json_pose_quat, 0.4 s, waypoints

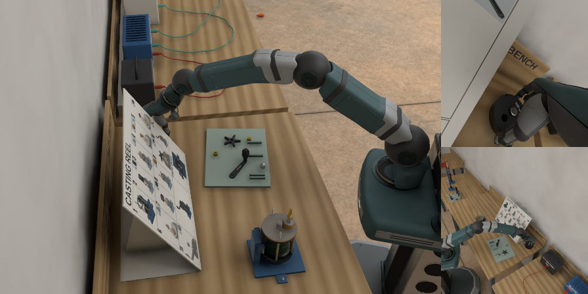R 800 -12 24, 0 0 -100, 100 -4 0, 54, tips 16 0 124, 16 95 125, 6 44 75. Base. Camera 339 1039 969, 17 -73 -66, -97 -23 0
{"arm": {"position": [0.800, -0.012, 0.024], "rotation": [0.002, -0.721, -0.693, 0.000], "gripper": 0.054, "thumb": [0.016, 0.000, 0.124], "index": [0.016, 0.095, 0.125], "middle": [0.006, 0.044, 0.075]}, "base": [0.000, 0.000, 0.000]}

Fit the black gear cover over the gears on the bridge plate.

{"arm": {"position": [0.800, -0.012, 0.029], "gripper": 0.038, "thumb": [0.016, 0.012, 0.125], "index": [0.016, 0.083, 0.127], "middle": [0.006, 0.044, 0.071]}}
